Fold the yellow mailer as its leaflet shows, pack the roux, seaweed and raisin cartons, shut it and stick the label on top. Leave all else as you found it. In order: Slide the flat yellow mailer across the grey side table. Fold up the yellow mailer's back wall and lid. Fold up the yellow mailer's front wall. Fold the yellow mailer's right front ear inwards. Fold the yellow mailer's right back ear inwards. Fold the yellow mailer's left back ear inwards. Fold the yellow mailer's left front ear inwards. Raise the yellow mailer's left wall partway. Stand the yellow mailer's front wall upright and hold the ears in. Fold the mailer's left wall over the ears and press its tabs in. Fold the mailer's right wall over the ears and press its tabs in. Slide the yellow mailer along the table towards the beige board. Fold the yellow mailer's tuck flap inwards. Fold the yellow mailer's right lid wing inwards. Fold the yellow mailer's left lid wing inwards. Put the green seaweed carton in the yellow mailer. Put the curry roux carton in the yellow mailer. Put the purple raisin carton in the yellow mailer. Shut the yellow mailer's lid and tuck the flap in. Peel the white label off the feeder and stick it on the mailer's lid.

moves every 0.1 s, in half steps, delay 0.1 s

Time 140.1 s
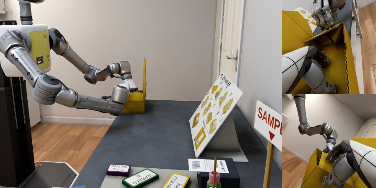C516 R475614627505580559506441580049t513518634i525584635m506583635r489584631e404571534 L483629664501600500450501586061t513486633i524409635m507408635r489407631e413602746

R500526511461500502500i500499500 L495490502
R499526507461500502500i500499500m501500500 L497466503t500498500i500504500m500504500r500503500e510494498
R498522505463500501500 L500438500497502499500t501490500i500508500m500506500
R495518502465500500500t500502500i500499500m500499500r500498500 L498424496495506498500t501481498i499512499m500510499r500505500
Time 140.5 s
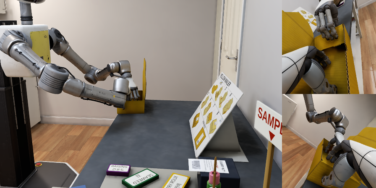C516 R476621628503594535508465593050t513518634i525584635m507585635r489584631e411559536 L483625664500600500450501586060t512487634i525411635m507410635r489409631e415601747

R495516502468500497500t500505500i500498500r500495500 L503430492489512496500t500499500i500501500m500501500r500502500
R495512502471500494500t500508499i499496500m500498500r500499500 L507446486484518494500t499504501i500499501m500501501r500504500
R495510502474498490500t500507499m500497500r500499500 L511460482479522492500t499507501i501498501m500500501r500504500
R495508502476498487500t500506499i500496500m500496500r500499500 L512470479474526492500t500500501i500502500m500501500r500501500
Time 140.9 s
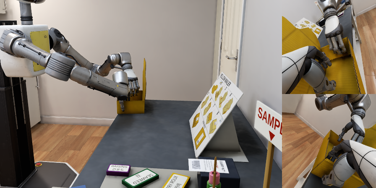C516 R475624628507599513507487599042t514524634i525581635m507584635r489582631e418547539 L484611661504599490459510591051t513482634i524415636m507414635r489413631e419597748

R492508501479500488500t500504500i500496500r500499500 L512476479472528491500i500504500m500504500r500503500
R492508501479500488500t500503500i500496500m500497500r500499500 L512476477472528491500t501491499i500505499m500502500r500506500
R494506501485498487500t500503500i500496500m500497500r500499500 L507482468474526492500t500499500i500501500m500501500r500501500
R495504498492498488500t500504499i500496499m500497499 L504490461473526495500t501497500i500503500m500503500r500503500
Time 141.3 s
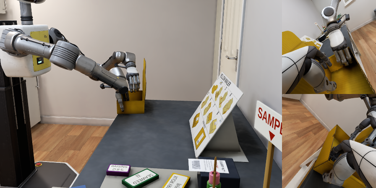C516 R474626628515599499506500600035t515528634i525579635m507580635r489581631e421539542 L487607656506596472478529593045t514479634i525419635m507418635r489417632e419596748

R495502494499500487500t500506499i500495499m500497499r500499500 L503498453474528496500t500499500i500503500m500505500r500504500
R496498495501498488500t500507498i500495499m500497499r500499500 L502502446475528498500t501496500i500505500
R496498495503498488500t500507499m500497500r500498500 L498508444478526499500i500504500m500505500r500505500
R494498496505498487500t500507499i500494500 L496514443482520499500t501491498i500505499m500502499
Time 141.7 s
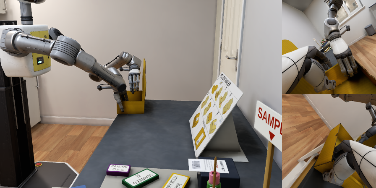C516 R474626627526597497505502600029t515531633i525576635m506577634r489580631e420536541 L488606644499587451500549587036t514475634i525423635m507422635r489422632e423596738

R496496495506498489500t500508498i499494499m500497500r500498500 L494524443489512501500t502478494i499511497m500506498
R496498495505498491500t500510498i499492499m500496500r500498500 L495530450496506500500t500499500i500501500m500501500
R497498497507498492500t500512497i499492498m500496499 L495520469t500494499i500504500m500503500
R496496500507496492500t500513497i500492499r500498500 Lt498513503i501494502m500498501
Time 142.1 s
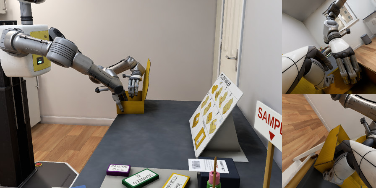C516 R474626626533594501504498600024t516533633i524573635m507574635r489577631e417538537 L487611632495584445507555583019t516464632i524430634m507426634r489424632e425598729

R496498500507496492500t500514496i500492498m500496499r500498500 Lm500499501
R496496500507496492500t500515496i500491498r500497500
Rt500516495i500490497m500496499 L498498501
Rt500517495i499489498m500495499r500497499
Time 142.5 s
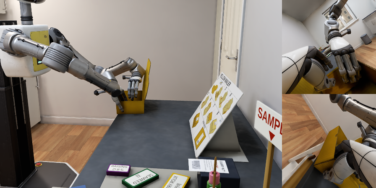C516 R474626625537593506503493600021t516534633i524572635m507572635r489574631e414543534 L487611632495584446507555583031t515473634i525426635m507425635r489424632e424598729

R499498503501498497500t500517494i499488497m500494498r500497499
Rt500519494
Rt500521493i499487496m500494498
Rt500522492r500499500 L498498501
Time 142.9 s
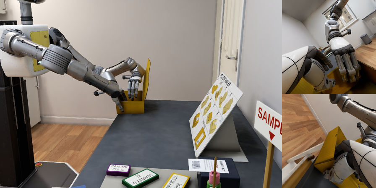C516 R474626625537593507502492600020t516535633i524571635m507571635r489571630e414544533 L487611631495584446507555583032t515474634i525426635m507425635r489424632e424598729

Rt500523492i499486496m499493498r500498500
Rt500524491i499485495
R496496502t501525490i499484495m499492497
R495496502t501526490r500498500
